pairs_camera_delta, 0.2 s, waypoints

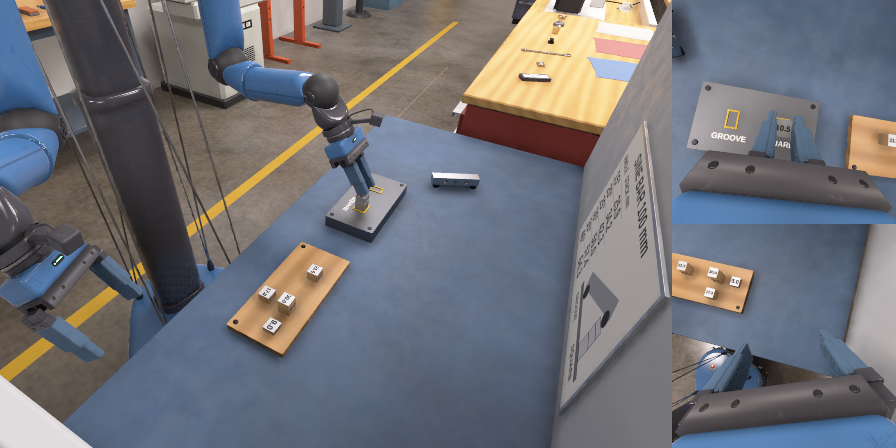R -307 130 544, 47 72 51, -8 61 -79, 94. L 65 -87 901, 43 82 38, -48 56 -68, 23. Base. Camera 614, 4 -76 -65

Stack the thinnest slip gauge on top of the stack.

L: position x=+0 y=+4 z=+4 grip=-23 | base forward=+0 left=+0 turn_left=+0.0
